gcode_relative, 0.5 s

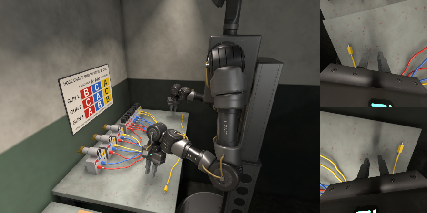R 391 -407 920, 15 -23 -96, -89 -46 -3, 25. L 340 317 919, 11 23 -97, 93 -37 2, 25. Base. Camera 118 874 1512, 27 -88 -39, -96 -28 -2

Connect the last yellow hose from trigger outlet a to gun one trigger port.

T1 G91 G1 X-67.6 Y-40.1 Z-5.2 A-2.5 B-0.2 C-20.5 S24.6
T2 G91 G1 X-68.6 Y7.4 Z-2.9 A3.2 B-0.2 C19.5 S24.6
